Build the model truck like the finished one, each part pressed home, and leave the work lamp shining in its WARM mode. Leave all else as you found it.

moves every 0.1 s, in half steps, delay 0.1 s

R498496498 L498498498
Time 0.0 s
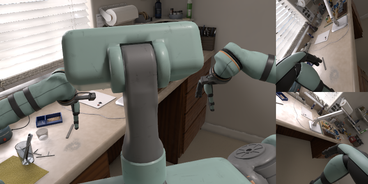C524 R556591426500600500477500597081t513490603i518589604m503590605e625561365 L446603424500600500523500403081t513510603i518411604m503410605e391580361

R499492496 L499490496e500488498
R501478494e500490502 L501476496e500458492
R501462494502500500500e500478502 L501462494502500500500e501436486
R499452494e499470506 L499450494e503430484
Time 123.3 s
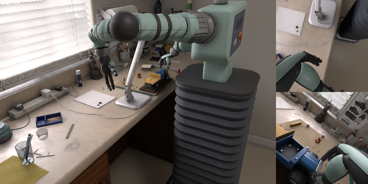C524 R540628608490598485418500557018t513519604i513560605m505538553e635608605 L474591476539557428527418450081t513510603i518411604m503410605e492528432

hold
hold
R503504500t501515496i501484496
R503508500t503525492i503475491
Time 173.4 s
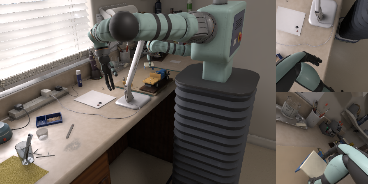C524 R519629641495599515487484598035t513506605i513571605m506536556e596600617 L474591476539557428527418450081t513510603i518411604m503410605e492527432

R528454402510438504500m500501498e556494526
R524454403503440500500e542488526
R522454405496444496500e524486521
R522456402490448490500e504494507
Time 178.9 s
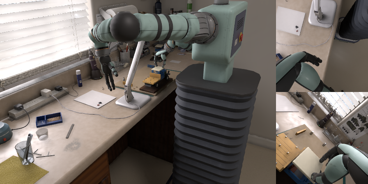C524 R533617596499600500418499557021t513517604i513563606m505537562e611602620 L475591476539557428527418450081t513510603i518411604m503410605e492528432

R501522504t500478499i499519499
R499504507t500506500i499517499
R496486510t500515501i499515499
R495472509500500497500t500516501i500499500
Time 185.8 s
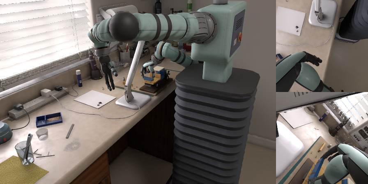C524 R513624567500600500418500557035t512507605i513570605m505538553e593612585 L474591476539557428527418450081t513510603i518411604m503410605e492527432

hold
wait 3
R503500503499500499500
R504504504
R504506501499500499500
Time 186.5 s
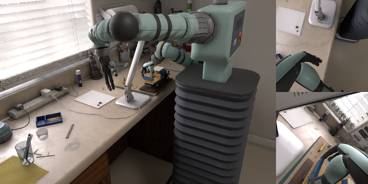C524 R513625568500600499418501557035t512507605i513570605m505538553e593612586 L474591476539557428527418450081t513510603i518411604m503410605e492527432

R503508500
R503508500
R504506501
R503504503
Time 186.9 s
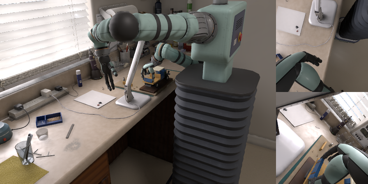C524 R513627567501600499418501557035t512507605i513570605m505538553e593612586 L474591476539557428527418450081t513510603i518411604m503410605e492527432

R501500501
Rt502514499i500487499
hold
Rt501511499i500490499
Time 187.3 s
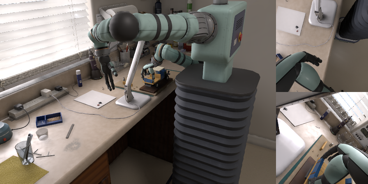C524 R513628567501600499418501557035t513506605i513570605m505538553e594612586 L474591476539557428527418450081t513510603i518411604m503410605e492527432

Rt500504500i501497500
Rt499500500i501500500
Rt499499500i500501500
Rt499498500i500502500
Rt500498500i500502500
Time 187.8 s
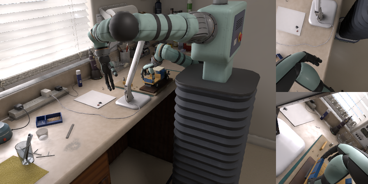C524 R513628568501600499418501557038t513505605i513571605m505538553e594612586 L474591476539557428527418450081t513510603i518411604m503410605e492527432

Rt500497500i500503500
Rt500498500i500504500m500500502
Rt500499500m500499505
Rm500499506
R503494500t500501500m500499506
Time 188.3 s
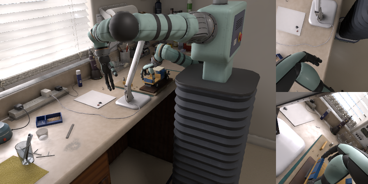C524 R513628568501600499418501557042t513502605i513576605m505537555e594612586 L474591476539557428527418450081t513510603i518411604m503410605e492527432

R503478500500498500500m500500504
R501464504501496501500t500502500i500496500m500500503e489496497
R491468521503494506500t500507500i500490500e486490526
R474482544504490510500t500511500i500487500
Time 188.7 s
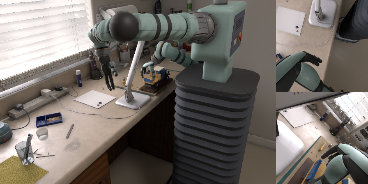C524 R513624568500600499417501556041t513503604i513575605m505536561e592611586 L474591476539557428527418450081t513510603i518411604m503410605e492527432

R456498563504488513500t500511500i500487500
R442512575505490515500t500509500i500495500e481460601
R435518579503494514500t500507500i500496500e475454590
R431520578500500508500t500501500i500496500e470458560
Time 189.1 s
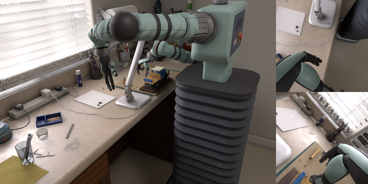C524 R503623580492600503414491550022t513514605i513561605m505536562e589606602 L474591476539557428527418450081t513510603i518411604m503410605e492527432

R428520572497504503500i500499500
R425522569497506497500t500501500i500499500
R426522565496508490500t500507499i500495499m500500499
R432522559495510485500t500502500i499500500m500500501
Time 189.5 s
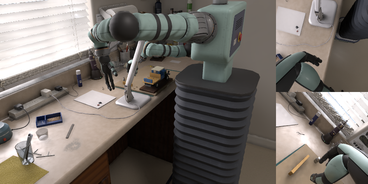C524 R486629597490600502415491551020t513516605i513559605m505536562e580597611 L474591476539557428527418450081t513510603i518411604m503410605e492527432

R453522541497508489500t500504500i500497500m499500500e443458493
R476522522498504493500t500499500i500503500m500500501e463468498
R493512510i500502500e482482499
Re493494499
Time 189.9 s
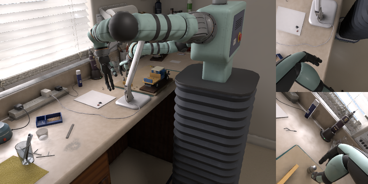C524 R475635606500600500417500556015t513520604i513558605m505536562e568587610 L474591476539557428527418450081t513510603i518411604m503410605e492527432

hold
hold
hold
hold
